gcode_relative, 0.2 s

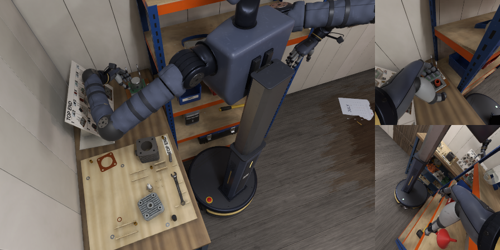R 17 -466 242, 0 0 -100, 13 99 0, 96, tips 15 -12 123, 21 106 124, 4 106 125, -13 107 122, -28 104 102. L 445 328 268, -29 -46 -84, -86 51 1, 52, tips 15 -13 124, 21 -80 125, 4 -80 126, -12 -81 122, -28 -83 109. Base. Camera -422 566 1135, 46 -31 -83, -60 -80 -4

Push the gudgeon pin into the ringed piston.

T2 G91 G1 X-29.4 Y6.1 Z-23.0 A2.1 B-1.0 C-7.8 S51.6
